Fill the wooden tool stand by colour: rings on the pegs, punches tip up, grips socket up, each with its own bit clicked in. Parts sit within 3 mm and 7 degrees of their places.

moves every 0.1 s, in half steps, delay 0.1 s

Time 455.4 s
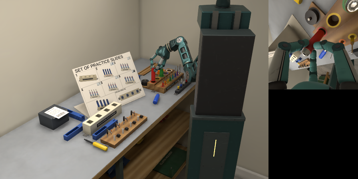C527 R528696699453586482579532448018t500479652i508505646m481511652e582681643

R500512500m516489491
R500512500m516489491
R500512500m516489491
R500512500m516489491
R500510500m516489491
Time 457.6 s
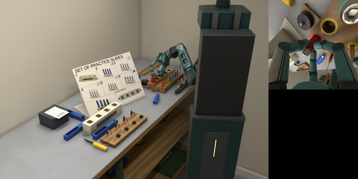C527 R528707699453586482579532448018t500479652i508505646m481511652e583684639

Rt500499500m499500500
Rt500499500i501501500
Rt500499499i502501500m499501499
Rt500498499i503502500m499501499
Rt500496500i504502501m497502500
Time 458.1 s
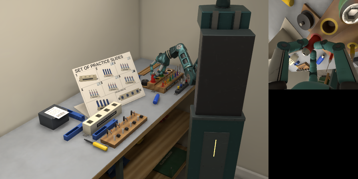C527 R528707699453586482579532448022t500476652i510506646m479512652e583684639

Rt500497500
Ri506504503
Rt500499500i508505504
Ri509505504m499501500
Ri507504503
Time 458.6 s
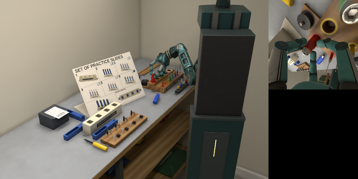C527 R528707699453586482579532448033t500473652i518510649m477513652e583684639

Ri505503502
hold
hold
R498484499i501500501
R498466499
R500446500
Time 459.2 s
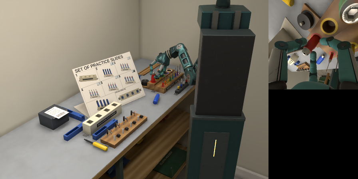C527 R528706699453586482579532447039t500473652i524514652m476514652e583684640

R495438505502500501500
R464440532517498498500
R429452561535498495500
R401474574545500494500
R388498573548502492500
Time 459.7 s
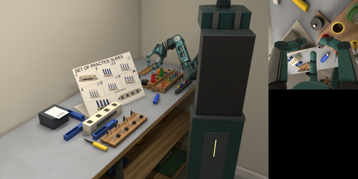C527 R521692706454588492580537452039t500473652i524514653m476514652e578678646

R385522564550504491500
R389542554551504487500
R397566542550506485500
R408582531548508482500
R436582520537508485500
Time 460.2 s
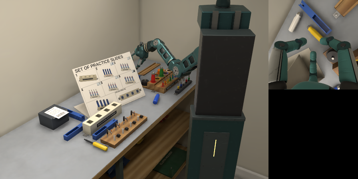C527 R496697721462589526583545467039t500473652i524514653m476514652e562673645

R464568511526508489500
R488540505
R498516499
R502502501502500501500
hold
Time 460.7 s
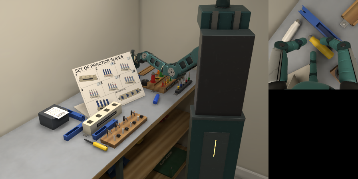C527 R484712726472583548585544473039t500473652i524514653m476514652e556673641

hold
R500502500
R500506500
R502510501
R502510501
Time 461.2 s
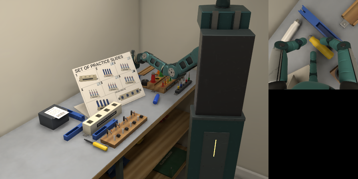C527 R484713726472583549585544473039t500473652i524514653m476514652e556673641

R502510501
R501512498
R501514498
R500512500
R500512500
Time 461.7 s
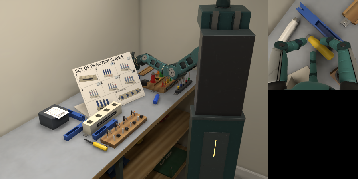C527 R485716726472583549585544473039t500473652i524514653m476514652e556673640

R500510500
R500512500
R500512500
R500512500
R502512501
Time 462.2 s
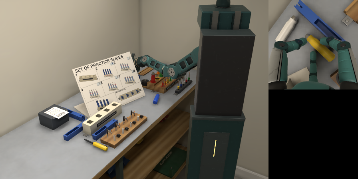C527 R485719726472583549585544473039t500473652i524514653m476514652e556673641

R500512500
R500512500
R500512500
R500510500
hold
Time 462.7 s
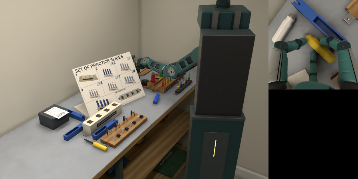C527 R485722726472583549585544473039t500473652i524514653m476514652e555672641

hold
hold
Ri496498501m504498501
Ri491495497m508495497
Ri491495496m509495496
Ri491495496m509495496
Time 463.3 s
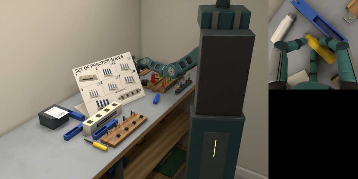C527 R485723726472583549585544473034t500473652i521512653m479512652e555672641

Ri491495496m509495496
Ri491495496
hold
hold
R500500500
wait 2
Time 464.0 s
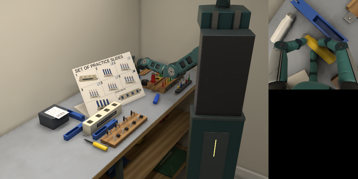C527 R485723726472583549585544473031t500473652i519511651m481511651e555672641

hold
R502492501
R502482501
R500470500
R500462500
R500460500
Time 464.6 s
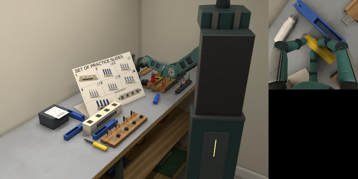C527 R485719726472583549585544473031t500473652i519511651m481511651e556673641

R500464500
R500478500
hold
hold
R511490491488496507500
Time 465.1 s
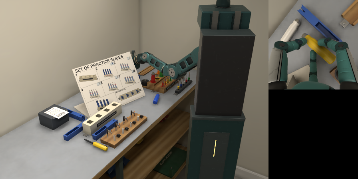C527 R485713726472583549585544473031t500473652i519511651m481511651e556673641

R521476477477492514500
R537458465473484515500
R546448453476476512500
R556438447486466506500
R561436444498460499500
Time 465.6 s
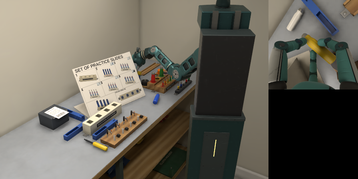C527 R492704717459586529584548476031t500473652i519511651m481511651e563676641

R566438442508458494500
R571444439515456490500
R572456429518454488500
R566468419519452491500
R551488406514452494500
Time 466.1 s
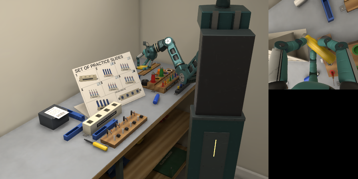C527 R509691701455587522589543514031t500473652i519511651m481511651e572682639

R533502397510452494500
R510518395505452497500
R494528395501452498500
R478538399498454501500
R467542402498456501500
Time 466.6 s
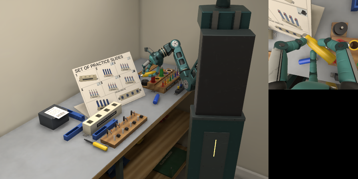C527 R514693675451587508576539552031t500473652i519511651m481511651e577688630

R460546406497458503500
R457548409497458503500
R456550413496460505500
R453552414496462505500
R455554415496464505500
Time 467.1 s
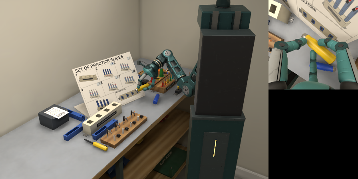C527 R503706650448585488552542575031t500473652i519511651m481511651e575692621

R460554420498468506500
R475552447499480504500
R491548481
R501538498
R503530503
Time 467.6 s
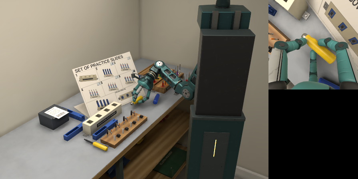C527 R496719637449583478536544582031t500473652i519511651m481511651e573694615

R501518502
R500512500
hold
hold
hold
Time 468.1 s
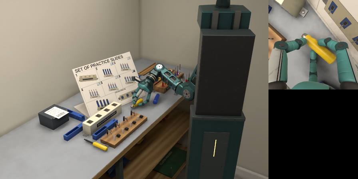C527 R496723637449583478536544582031t500473652i519511651m481511651e574694614

Ri505503499m495503499
Ri504502499m496502499
Ri504502499m496502499
Ri506503501m495503501
Ri504502502m497502502
Ri502501502
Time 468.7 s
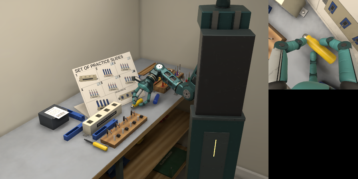C527 R496723637449583478536544582038t500473652i524514650m476514650e574694614

hold
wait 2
R500482500t500495500i503501500m498501500
R499466502503500497500
R496470507515506477500
R494484513529512456500
